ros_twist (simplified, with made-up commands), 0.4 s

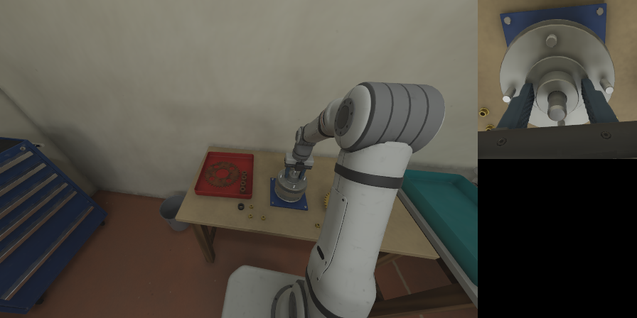R 549 0 140, 1 0 -100, 3 -100 0, 54. Base. Head 10 42. Camera 6 165 703, 73 13 -67, 18 -98 0

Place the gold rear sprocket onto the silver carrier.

twist: {linear: {x: -0.009, y: -0.021, z: 0.113}, angular: {x: 0.00, y: 0.02, z: -0.06}}
gripper: {position: 0.054}
cmd_vel: {linear: {x: 0.000, y: 0.000}, angular: {z: 0.000}}
head: {pan: 0.00, tilt: 0.00}
